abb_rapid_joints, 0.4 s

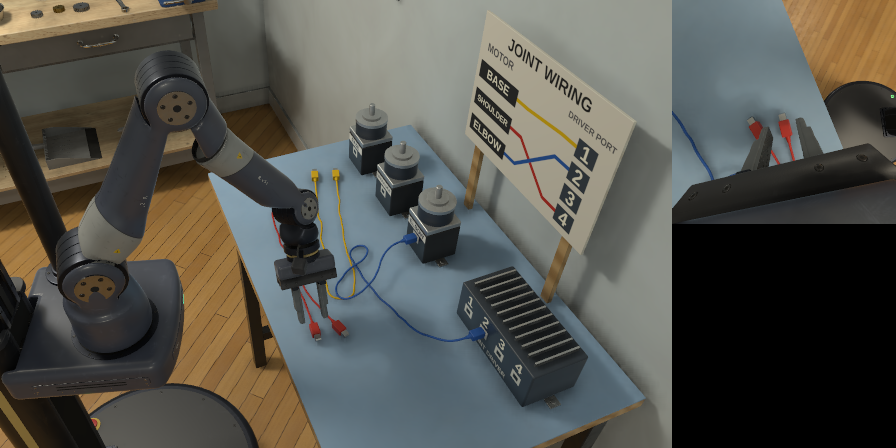R joints -14 37 106 -39 46 122, 444 -6 56, 10 -44 -89, -98 -21 0, 36. Torso joints 526. Base. Camera 410 -776 1040, 7 72 -69, 100 -10 1
MoveAbsJ [-14.2,36.6,106.0,-39.2,45.5,121.8], vmax, fine, tool0;
g_MoveTo 36.0;
Set_torso [525.8];
Set_base [0.0,0.0,0.0];

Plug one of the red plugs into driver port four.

MoveAbsJ [-14.4,40.5,105.5,-41.1,43.3,125.5], vmax, fine, tool0;
g_MoveTo 32.9;
Set_base [0.1,0.0,0.0];
